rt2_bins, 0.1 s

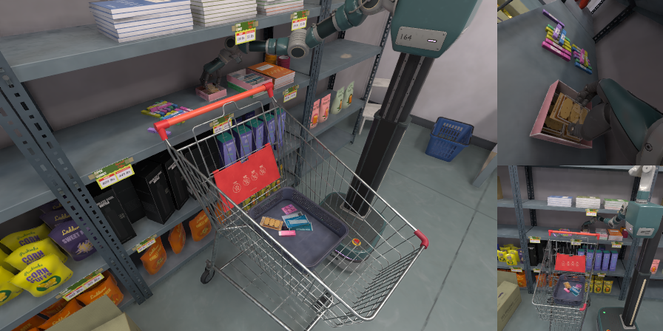R 338 -789 986, 10 -20 -98, 96 -25 15, 42, tips 16 16 124, 24 72 125, 6 73 125, -10 43 56, -22 41 51. Camera 1111 200 1495, -55 -52 -65, -68 73 -1

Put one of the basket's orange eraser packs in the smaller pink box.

0 128 128 126 128 128 128 184 128 128 128 128 128 128 128 128 128 128 128 128 128 128 128
